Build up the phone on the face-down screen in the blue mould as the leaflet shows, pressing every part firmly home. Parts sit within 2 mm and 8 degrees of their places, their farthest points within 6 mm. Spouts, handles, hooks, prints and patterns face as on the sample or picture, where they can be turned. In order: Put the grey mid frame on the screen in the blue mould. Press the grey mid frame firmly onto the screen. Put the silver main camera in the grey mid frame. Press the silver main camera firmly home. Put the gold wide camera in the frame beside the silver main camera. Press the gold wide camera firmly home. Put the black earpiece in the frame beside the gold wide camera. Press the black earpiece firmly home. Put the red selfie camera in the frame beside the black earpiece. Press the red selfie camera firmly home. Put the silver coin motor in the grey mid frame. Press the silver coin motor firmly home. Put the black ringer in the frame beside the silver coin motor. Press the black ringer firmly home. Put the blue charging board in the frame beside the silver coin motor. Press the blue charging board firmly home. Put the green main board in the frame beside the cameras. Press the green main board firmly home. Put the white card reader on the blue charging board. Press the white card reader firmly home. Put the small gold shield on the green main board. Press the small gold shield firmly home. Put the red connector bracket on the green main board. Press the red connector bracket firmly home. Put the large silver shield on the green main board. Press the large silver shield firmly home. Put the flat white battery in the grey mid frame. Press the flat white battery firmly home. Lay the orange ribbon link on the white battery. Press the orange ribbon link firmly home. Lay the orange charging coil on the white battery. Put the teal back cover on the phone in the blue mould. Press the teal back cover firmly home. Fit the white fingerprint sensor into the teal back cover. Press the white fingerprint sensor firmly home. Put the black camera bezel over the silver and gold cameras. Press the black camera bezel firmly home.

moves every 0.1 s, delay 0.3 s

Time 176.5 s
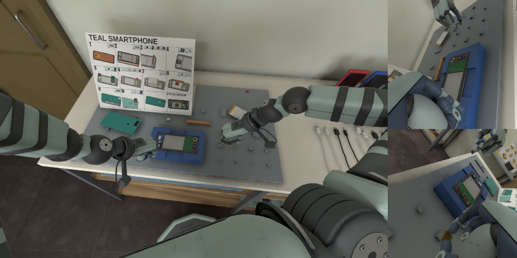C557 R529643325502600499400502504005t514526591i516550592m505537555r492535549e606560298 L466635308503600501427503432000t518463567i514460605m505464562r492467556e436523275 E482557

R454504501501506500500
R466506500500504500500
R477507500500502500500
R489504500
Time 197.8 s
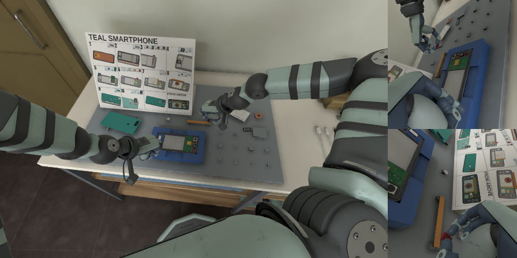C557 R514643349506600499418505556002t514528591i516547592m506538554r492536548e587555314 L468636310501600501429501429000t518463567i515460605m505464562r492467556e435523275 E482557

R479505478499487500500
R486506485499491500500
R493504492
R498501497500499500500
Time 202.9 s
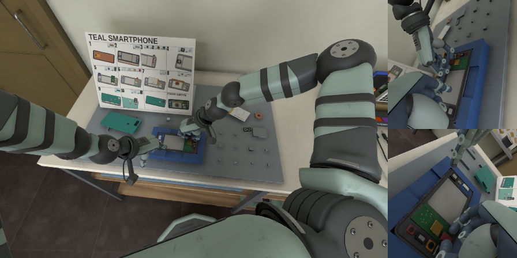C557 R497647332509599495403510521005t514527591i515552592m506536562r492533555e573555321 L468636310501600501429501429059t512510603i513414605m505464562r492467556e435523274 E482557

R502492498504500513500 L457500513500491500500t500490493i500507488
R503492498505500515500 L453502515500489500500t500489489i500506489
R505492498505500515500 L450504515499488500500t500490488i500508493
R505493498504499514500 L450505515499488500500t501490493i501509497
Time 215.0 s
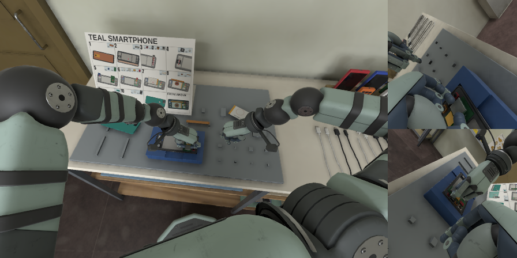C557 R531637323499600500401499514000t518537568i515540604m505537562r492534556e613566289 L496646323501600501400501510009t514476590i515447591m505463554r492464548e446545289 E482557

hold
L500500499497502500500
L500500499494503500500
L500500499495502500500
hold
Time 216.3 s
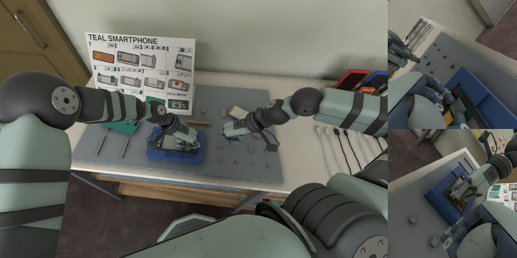C557 R531637323499600500401499514000t518537568i515540604m505537562r492534556e613566289 L496647323501600495401502513009t514476590i515447591m505463554r492464548e445548291 E482557

Lt500499500i500501500
Lt500501500i500499500
hold
Lt500501500
Li500498500m500501503r500501503
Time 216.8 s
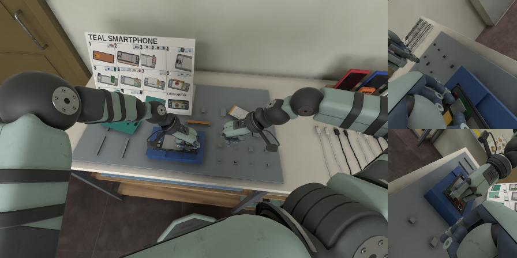C557 R531637323499600500401499514000t518537568i515540604m505537562r492534556e613566289 L496647323501600495401502513009t514476590i515446592m505463554r492464548e445548291 E482557

Lm500500505r500501504
Rt500500502i500503501 Lm500500505r500502505
Rt499499515i498515504 Lm500500505r500501504
Rt497484532i498532503 Lr500500503
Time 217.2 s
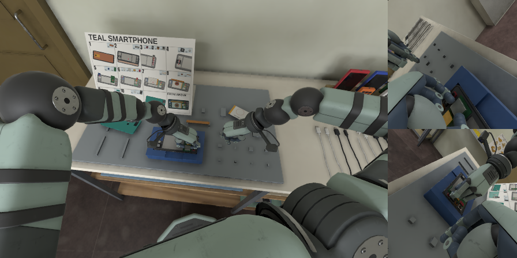C557 R531637323499600500401499514000t518537568i515540604m505537562r492534556e613566289 L496647323501600495401502513010t514477590i515445592m505463554r492465549e445548291 E482557

Rt496464533i499541499 Lm500500503r500500502
Rt496456520i500535496
hold
Rt499483498
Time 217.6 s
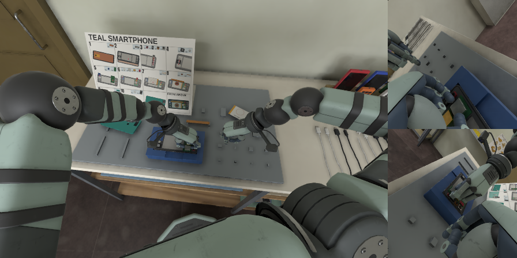C557 R531637323499600500401499514000t517535584i513554608m505537562r492534556e613566289 L496647323501600495401502513011t514477590i515444592m505463561r492466554e445548291 E482557

hold
hold
hold
hold
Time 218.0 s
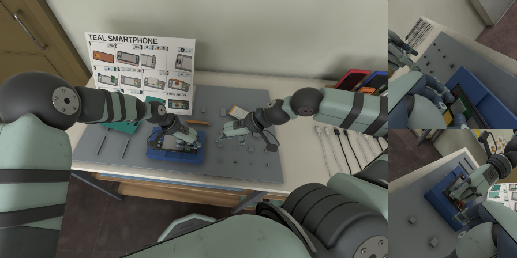C557 R531637323499600500401499514056t513492604i513586605m505537562r492534556e613566289 L496647323501600495401502513011t514477590i515444592m505463562r492466555e445548291 E482557

hold
R502496503500505500500t500506501i500499500 L500496499
R504493508500511500500t500509500i500495501 L500493498500500499500
R506494515500518500500t500509498i500492497 L499492498500500496500
R509496520500523500500t500508495i500492492 L498493498501500493500
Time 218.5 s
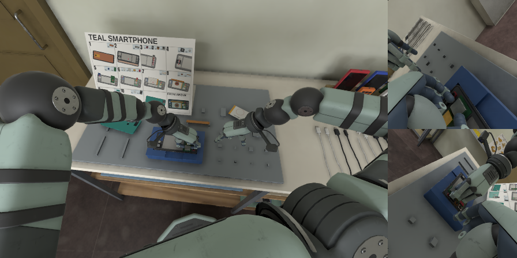C557 R532637323499600500401499515059t513490603i513587605m505537562r492534556e613566289 L496647323501600495401502513011t514477590i515444592m505463562r492466555e445548291 E482557

R510498524500528499500t500505494i500494490 L497493499501500491500
R510500525500531499500t500504494i500500495 L497492499501500488500
R510502525500533500500t500502498i500501500 L496492499501500488500
R510503523500532500500t498501498i499500499 L495493499501500489500
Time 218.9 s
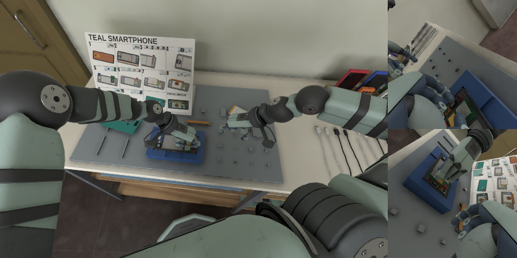C557 R535635330499600500409499542041t513502600i513574601m505537562r492534556e614568287 L495644323508600496401509513011t514477590i515444592m505463562r492466555e443548290 E482557

R510503523500532500500t500500499i500499498e490489515 L496494498500500491500
R510504522500533499500t500500499e485486521 L496496499500500494500
R510505522500533499500e479482526 L498498499500500497500
R509505522501532500500
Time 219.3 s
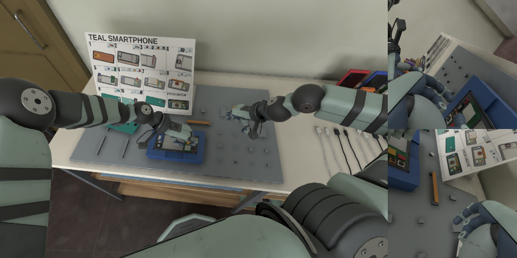C557 R540636342500600499439500580038t512505596i513574598m505537562r492534556e613566289 L495640323525597497404525513011t514477590i515444592m505463562r492466555e434551290 E482557

R509506522501532500500
R509508521500533500500
R509510522500533500500
R509512522500533500500
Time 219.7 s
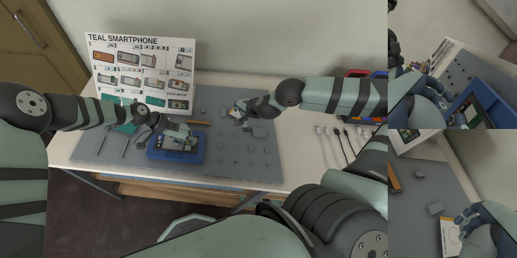C557 R544639352500600500484500599038t513505596i513574596m505537562r492534556e605559299 L494640323529596497405529513011t514477590i515444592m505463562r492466555e431552290 E482557

R508514520500530500500
R507516517501527500500
R505516510501522500500
R503514505500516500500
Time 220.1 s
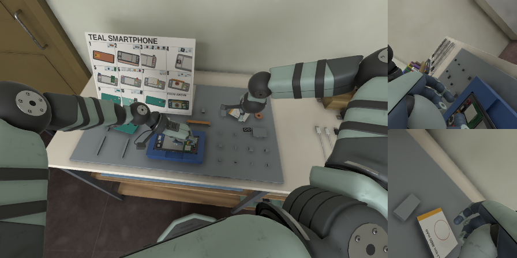C557 R549644362500600499532501595038t513505596i513574596m505537562r492534556e588553312 L494640323529596497405529512011t514477590i515444592m505463562r492466555e432552290 E482557

R501508501500508500500 L499499498
hold
hold
hold
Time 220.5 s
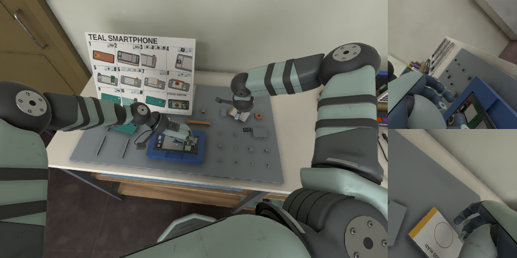C557 R551651366500600499557500582038t513505596i513574596m505537562r492534556e575556320 L495640323528596497405529512011t514477590i515444592m505463562r492466555e432552290 E482557

hold
hold
R499498499
hold
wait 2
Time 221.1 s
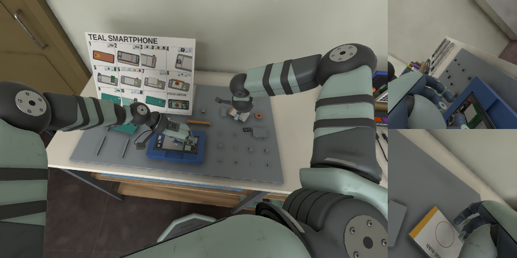C557 R551651366500600500558500582038t513505596i513574596m505537562r492534556e575557320 L494640323528596497405529512011t514477590i515444592m505463562r492466555e432552290 E482557

Lt503498501i499497502m500500501
Lt521488502i499485507m500501513r500501506
Lt536473496i501458504m498476538r498493528
Lt537459484i503449494m498431536r496459545
Lt519453474i508456484m499415511r492422526
Lt499460473i507479488m501436488r495424501
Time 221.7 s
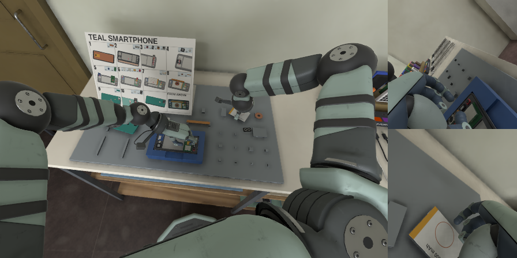C557 R550651366500600500558500582038t513505596i513574596m505537562r492534556e575557320 L494640323528596497405529512010t521474592i514439595m505464566r492467557e432552290 E482557

Lt489475483i505492493r499454484
Lt494491493i501501501m500494495r501485489
Lt497504503i495519514m499518510r501501501
Lt495517510i493547523m499560511r502536514
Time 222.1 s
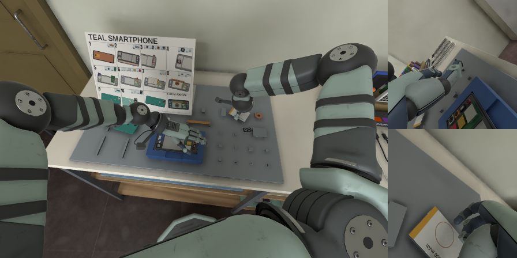C557 R550651366500600500558500582038t513505596i513574596m505537562r492534556e575557320 L494640323528596497405529512028t558424569i520384586m503383596r485397597e432552290 E482557

Lt486529511i494565517m501578486r504573499
Lt476537503i498556505m502562463r505573467
Lt476532497i500531498m502528465r505543458
Lt484520495
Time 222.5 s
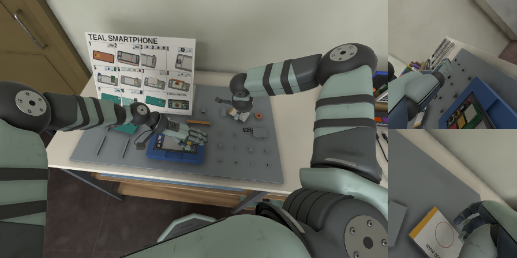C557 R550651366500600500558500582038t513505596i513574596m505537562r492534556e575557320 L494640323528596497405529513006t548421568i517403600m503401604r486393595e432552290 E482557

Lt492509497i500503499m501502494
Lt496502498m500501495r500500495
L500502499t497502498i500503499r500500496
L500508499i500503499m500500498
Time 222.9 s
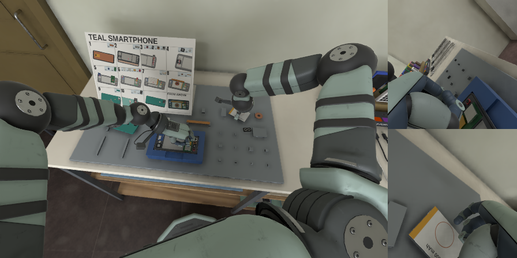C557 R550651366500600500558500582038t513505596i513574596m505537562r492534556e575557320 L494640323528596497405529512000t523459570i514456606m505463567r492466561e432552290 E482557

L499511499t499502499
L499510499
R499500500 L499508499i500501500
R498502501500501499500 L498509499i500499501
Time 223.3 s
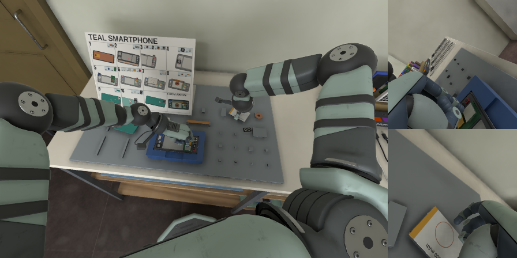C557 R550651366500600500558500582038t513505596i513574596m505537562r492534556e575557320 L494641323528596497405529512000t518462568i514459605m505464563r492466556e432553290 E482557

R498504501 L498511499500499500500
R498505501 L498513499i500499500
R499504500e501507501 L498515499i500498501
R500503500e502505500 L498516499
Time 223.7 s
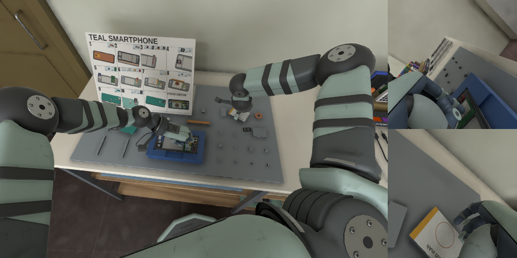C557 R550651367501600500558500581038t513505596i513574596m505537562r492534556e573557321 L494644324529596497405529513000t518463567i515461604m505464563r492466556e432556292 E482557

L498517499499500502500i499498501
Li499498501
hold
hold
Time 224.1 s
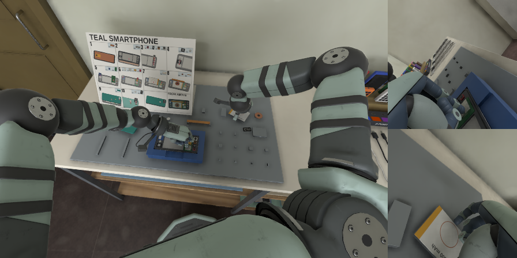C557 R550653368501600500558500581038t513505596i513574596m505537562r492534556e573559323 L494644324531595498406531513000t518463567i515460604m505464563r492466556e431557292 E482557

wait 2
R501501501
R501501502
R501501502
R501501502
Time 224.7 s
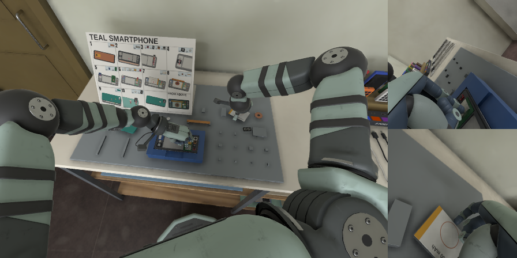C557 R550653368501600500558500581038t513505596i513574596m505537562r492534556e573559323 L494644325531595497406531513000t518463567i514460604m505464563r492466556e431557293 E482557

hold
hold
Rt500501499i500499499 L499512499
Rt500504496i500495495 L500507499i499498501
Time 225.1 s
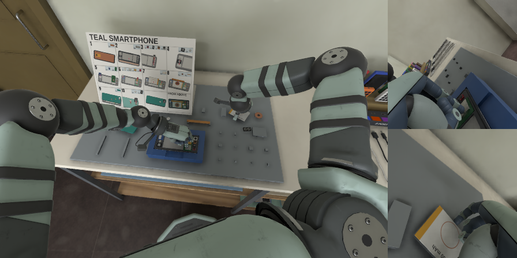C557 R550653368501600500558500581038t513504596i513574596m505537562r492534556e573559323 L494644325531595497406531513000t518463567i514460604m505464563r492466556e431557293 E482557

Rt500503497 L501502499
Rt500502501i500498501 L501497498i499498500
Rt500504502i500496503m500500498r500500498 L500493499
Rt500505502m500500497 L500489500i500499500
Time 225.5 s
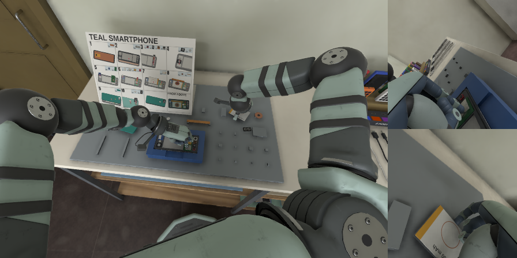C557 R550653368501600499558500581037t513505594i513573595m505537562r492534556e573559322 L494643324530595497406531513000t518463567i514459605m505464563r492466556e431557292 E482557

Rt501506499i501494499r500500497 L500490503i500503499
Rt500505499m500500497 L500494505i500503500
Rr500500498 L500498504i500503499
Rm500500497r500500498 Li500501500
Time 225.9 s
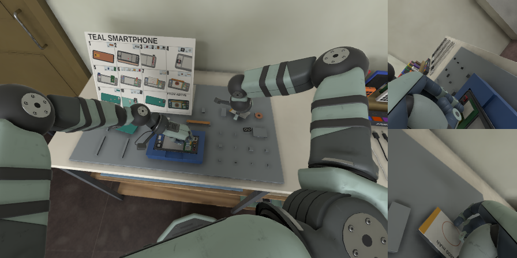C557 R550653367501600499558500581031t513509595i513569595m505537560r492534554e573559321 L494641323529596497405529512000t518463567i514458605m505464563r492466556e432553290 E482557

Rt500501499r500500498 Li500499500
Rm501500497r500500498 Li500499500
Rr500500498 Li500499500
Ri500499499m500500498r500500498
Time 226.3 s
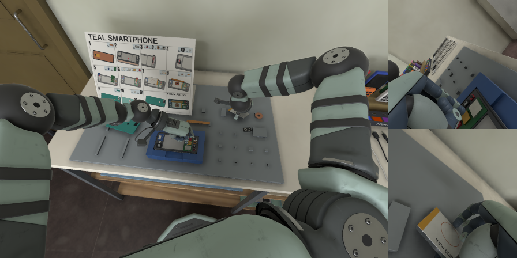C557 R550653367501600499558500581025t513514594i513566594m505537557r492534551e573559321 L495640325529596497405529512000t518463567i515462604m505464563r492466556e432554290 E482557

Ri500496496m500501498r500501498 Li499497501
Rt500503497i500494496
R499499498t501507496i501494497r500501499 Li500499501
R499498497i501496500r500501499 Li500499500
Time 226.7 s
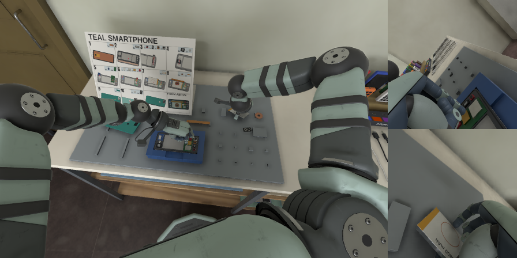C557 R550653367501600499558500581024t513514593i514565593m505537554r492534549e573559321 L495640325529596497405529512000t518463568i515462604m505464563r492466556e432554290 E482557

R499498497i500497500 Li500499500
Rt500503499i500497500
Rt500503500i500497500 Li500501500
hold
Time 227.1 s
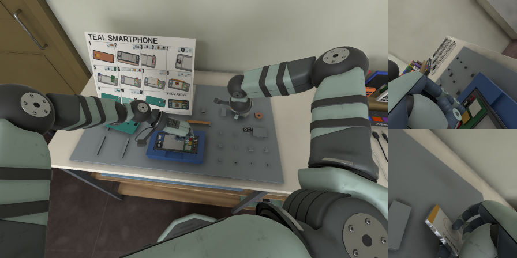C557 R550653367501600499558500581015t514520590i515558590m506538553r492536547e573559321 L495640325529596497405529512000t518463567i515461604m505464563r492466556e432554290 E482557

R499499499t500497503i499503503m500499503r500499502 Li500501500
R499498498t499488505i498512506m500500505r500499504 Li500499500
R499497498t499484505i498516506m500499508r500500506
R500496499t499487503i499515503r500499505
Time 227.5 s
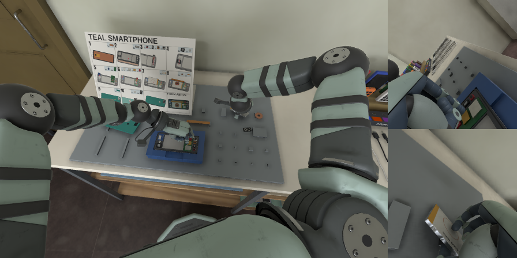C557 R550653367501600500559500581013t514522590i514557590m506538553r492536547e573559321 L495640325529596497405529512000t518463567i515461604m505464563r492466556e432554290 E482557

R500494499i500509501m500500504r500499504
R500494499i500503500 Li500499501
Ri500499500
Rr500500501
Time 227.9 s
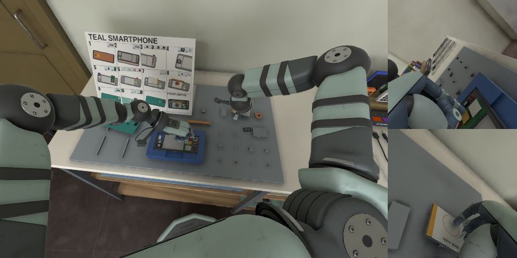C557 R550652367501600499558500581036t512506596i512574596m506536561r492534553e573558321 L495640325529596497405529512000t518463568i515462604m505464563r492466556e432554290 E482557

Li499498501
hold
R499498499
R499496498
R500495498
R501498497
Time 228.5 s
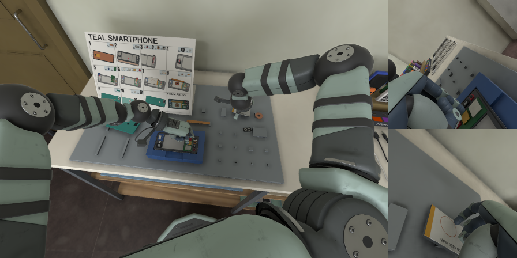C557 R550651367501600499558500581038t512505596i512574596m506537562r492534556e574558321 L495640325529596497405529512000t518463567i514460605m505464563r492466556e432554290 E482557

R501501497
hold
R500500498
hold
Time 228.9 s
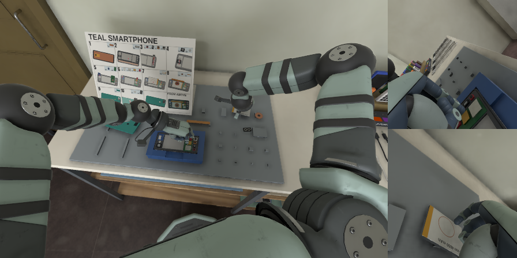C557 R550650367501600499558500581038t512505596i512574596m506537562r492534556e574557320 L495640325529596497405529512000t518463567i514460604m505464563r492466556e432554290 E482557

hold
R499491498
R498482498
R495473494501499500500e499480495
R493467489e493470493
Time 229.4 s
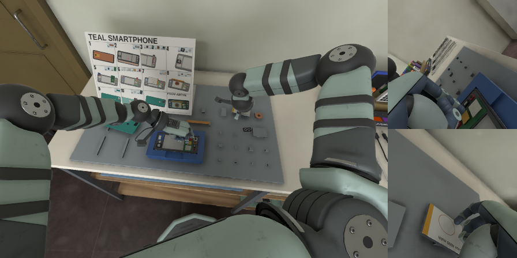C557 R551650366501600499559500581038t512505596i512574596m506537562r492534556e574557320 L495640325529596497405529512000t518463567i514460604m505464563r492466556e432554290 E482557

R488467484e486465492
R485473479500500500500e481467492
R485484480e480476495
R488493484e482483497
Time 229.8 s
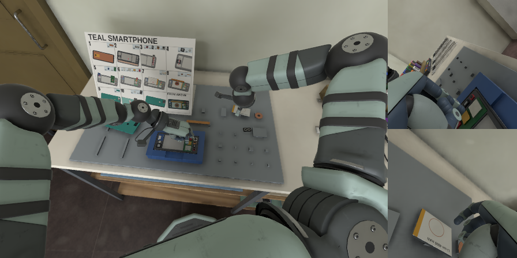C557 R549640364501600500558499582038t512505596i512574596m506537562r492534556e574549318 L495640325529596497405529512000t518463567i514460604m505464563r492466556e432554290 E482557

R494499491e488492499
Re495498500
hold
hold
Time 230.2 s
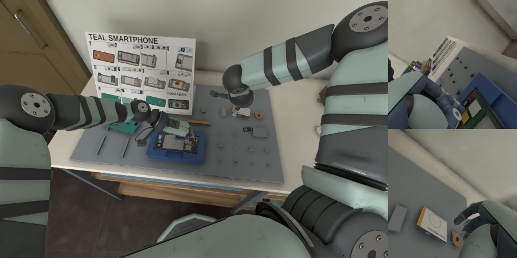C557 R544633357501600501558499582038t512505596i512574596m506537562r492534556e567537316 L495640326529596497405529512000t518463567i514460604m505464563r492466556e432554291 E482557

R502499504498498501500t500501498i500498498
R506501510497496501500t500503500i500496500r500500499
R511506515495494502500t500501499i500499499r500499500
R513511519494492503500r500499500
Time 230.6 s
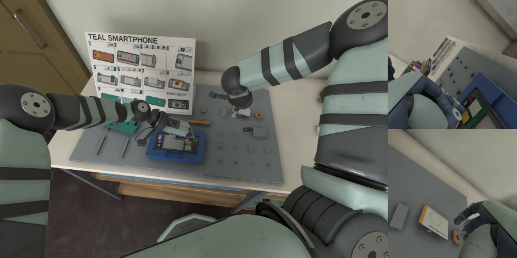C557 R543633356501600500558499582038t512505596i512574596m506537562r492534556e565536315 L495639325529596497405529512000t518463567i514460604m505464563r492466556e432554290 E482557

R513517521492490504500r500500501
R513521521491489505500r500501500
R511523517492489505500
R508524512494490504500
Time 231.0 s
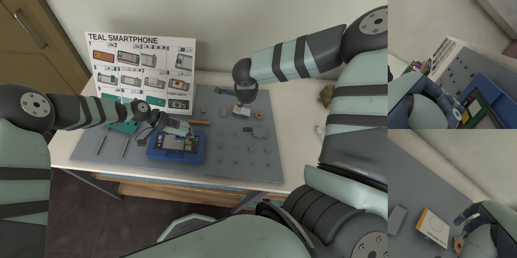C557 R547635363498600493551507586035t512507595i513572595m506537562r492533555e573539314 L495639326529596497405529512000t518463567i514460604m505464563r492466556e432554290 E482557

R504521507495493503500
R502517503497495503500
R500509500499497502500
R500503498
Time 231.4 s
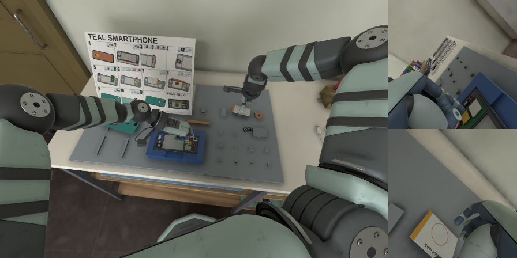C557 R552646370493598480536521591035t512506594i513572595m506537562r492534555e578547316 L495640325529596497405529512000t518463567i514460604m505464563r492466556e432554290 E482557

hold
hold
R500500499499501499500
R500502498498501499500
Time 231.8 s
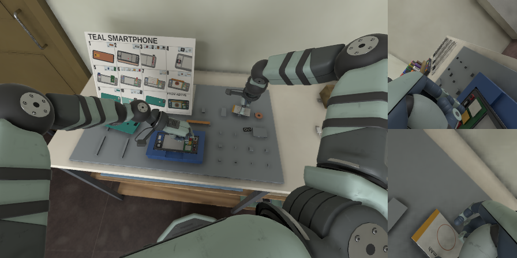C557 R552650371492597477530525592035t512506594i512572595m506537562r492534555e578550317 L494639325529596497405529512000t518463567i514460604m505464563r492466556e432554290 E482557

R499503498
R499502498
R500501498
R500501498
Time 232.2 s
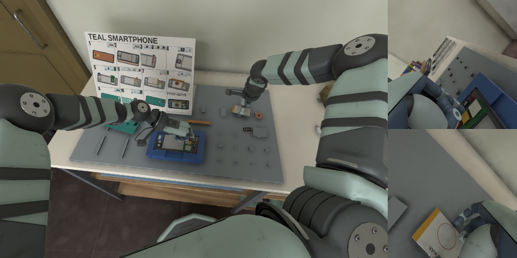C557 R552651371492597475531526591035t512506594i512572595m506537562r492534555e578551317 L495639325529596497405529512000t518463567i514460604m505464563r492466556e432554290 E482557

R500501498
hold
R499500498
hold
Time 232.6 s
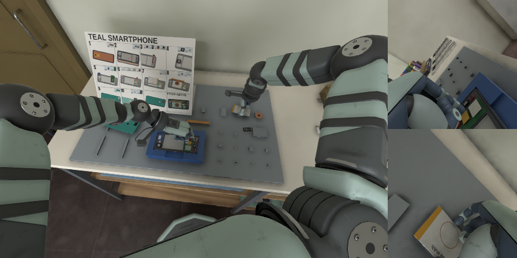C557 R552652370492596475531526591035t512506594i512572595m506537562r492534555e577551318 L495639325529596497405529512000t518463567i514460604m505464563r492466556e432554290 E482557

hold
Rt500502500i500497500
Rt501505500i501494499m500500498r500500498
Rm500500497
Rt500504500r500500498
Rt500504500m500500497r500500498
Rr500500498
Rm500500497r500500498
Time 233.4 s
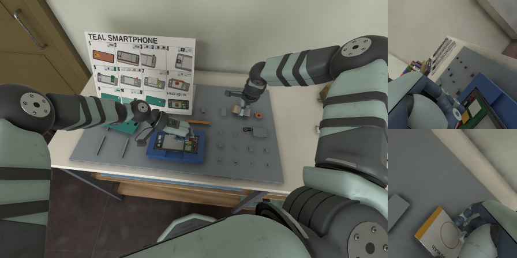C557 R552652370492597475532526591034t513507594i513571594m506537560r492534554e577551318 L495640325529596497405529512000t518463567i514460604m505464563r492466556e432554290 E482557

hold
R500498499r500501498
R500497499
R500495500
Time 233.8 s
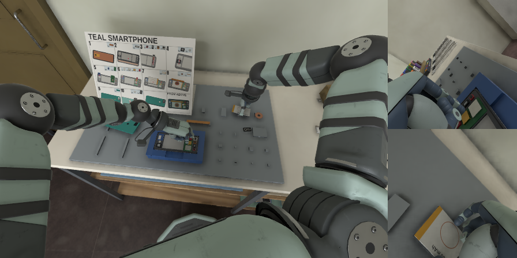C557 R552652370492597475532526591033t513508594i513571594m506537557r492534552e577551318 L495640325529596497405529512000t518463567i514460604m505464563r492466556e432554290 E482557

R500493500t500505499i500495499m500500499r500500499
R500492500t500506499r500500498
R500494500m500501498r500501498
R499496500
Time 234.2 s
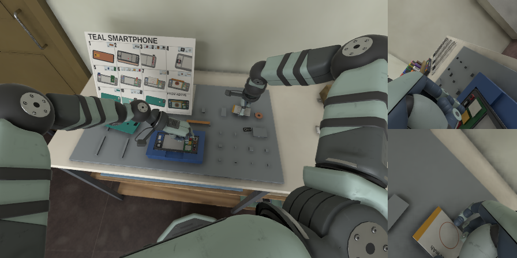C557 R553652370492596475532527591033t513508594i513570594m506537556r492535550e577551317 L495640325529596497405529512000t518463567i514460604m505464563r492466556e432554290 E482557

Ri501494499
Rm500500499r500500499
hold
R500497498 L497496499
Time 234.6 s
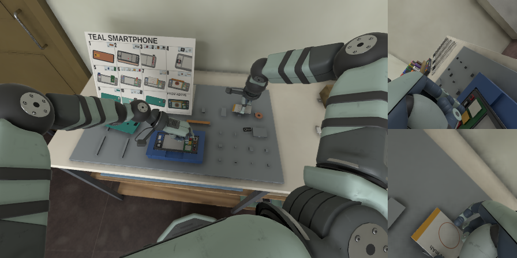C557 R553650371492596475532526591033t513508594i513570594m506538554r492536548e578550317 L495639325529596497405529512000t518463567i514460604m505464563r492466556e432554290 E482557

R500493498 L494491500500500501500
R497490497500496500500 L486488502500500503500
R492488494501491501500 L476487504501499504500
R486489490502484503500 L466488506501499505500
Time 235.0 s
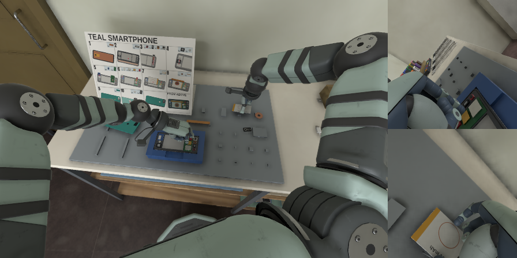C557 R553649371492596475532526591033t512508594i513570594m506538553r492536547e578550317 L494639325529596497405529512000t518463567i514460604m505464563r492466556e431553290 E482557

R480490487504479504500 L460491508501499506500
R476491485504474504500e515499492 L455494510501499508500
R475493485504471505500 L453496511501499509500
R475495485503470505500 L454498510501499508500
